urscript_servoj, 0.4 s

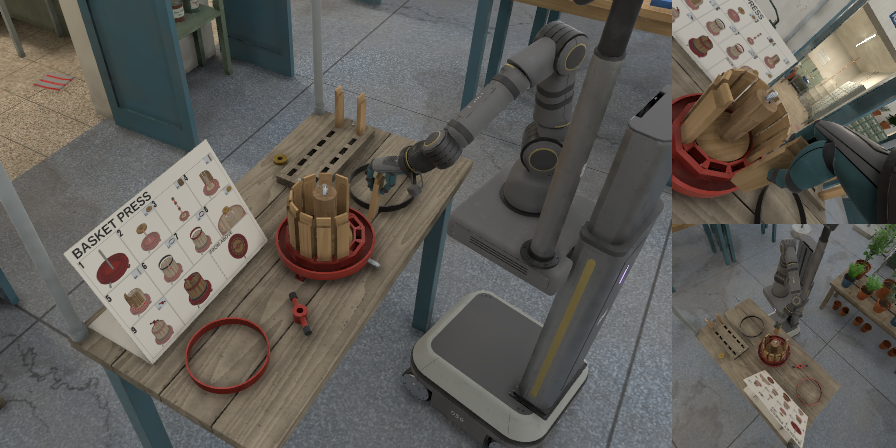R joints -27 1 47 124 -62 51 99, 286 331 188, 19 -3 -98, 96 22 18, 10, tips 13 28 104, 18 50 106, 3 51 105. Torso joints 500. Base. Camera -365 1159 1108, 49 -52 -70, -73 -69 0
servoj([-0.4661, 0.0251, 0.8147, 2.1574, -1.0772, 0.8859, 1.7270])
rq_move(223)
set_thumb([0.013, 0.028, 0.104])
set_index([0.018, 0.050, 0.106])
set_middle([0.003, 0.051, 0.105])
set_torso([0.500])
set_base([0.000, 0.000, 0.0000])

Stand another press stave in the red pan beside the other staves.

servoj([-0.6723, 0.4250, 0.8489, 1.8822, -1.3327, 1.2016, 1.9005])
rq_move(255)
set_thumb([0.013, 0.033, 0.103])
set_index([0.018, 0.047, 0.105])
set_middle([0.003, 0.051, 0.104])
set_base([0.000, 0.000, 0.0001])
